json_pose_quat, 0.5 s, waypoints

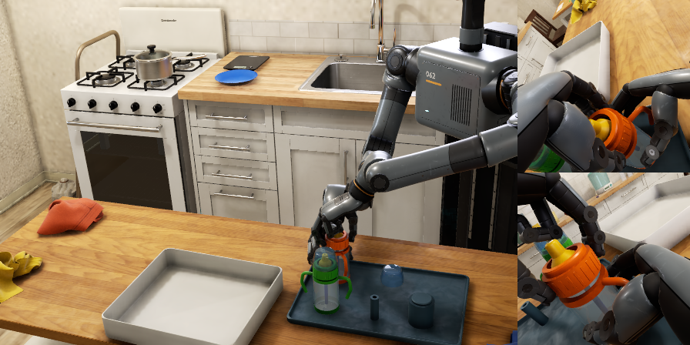R 615 95 63, 16 90 -42, 98 -18 0, 52, tips 17 12 123, 27 80 125, 6 81 125, -15 77 121. L 617 100 129, -1 0 -100, -84 55 1, 53, tips 18 -10 124, 27 -80 125, 6 -80 125, -14 -42 57. Base. Camera 1520 1248 1021, -47 -77 -43, -84 54 -7
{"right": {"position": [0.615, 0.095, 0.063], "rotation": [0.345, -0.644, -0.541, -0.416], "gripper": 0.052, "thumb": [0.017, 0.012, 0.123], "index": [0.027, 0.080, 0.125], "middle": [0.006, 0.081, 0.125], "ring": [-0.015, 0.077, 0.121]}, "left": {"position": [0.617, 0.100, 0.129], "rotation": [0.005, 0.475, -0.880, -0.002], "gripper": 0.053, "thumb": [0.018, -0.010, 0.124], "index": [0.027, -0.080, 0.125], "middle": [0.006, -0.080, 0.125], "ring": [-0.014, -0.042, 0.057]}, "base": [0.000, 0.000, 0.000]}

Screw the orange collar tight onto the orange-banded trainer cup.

{"right": {"position": [0.616, 0.094, 0.062], "rotation": [0.345, -0.645, -0.542, -0.414], "gripper": 0.038, "thumb": [0.019, 0.046, 0.116], "index": [0.027, 0.061, 0.122], "middle": [0.006, 0.071, 0.123], "ring": [-0.016, 0.073, 0.121]}, "left": {"position": [0.616, 0.100, 0.127], "rotation": [0.006, 0.634, -0.773, -0.004], "gripper": 0.065, "thumb": [0.018, -0.004, 0.124], "index": [0.027, -0.088, 0.125], "middle": [0.006, -0.088, 0.125], "ring": [-0.013, -0.042, 0.059]}, "base": [0.000, 0.000, 0.001]}
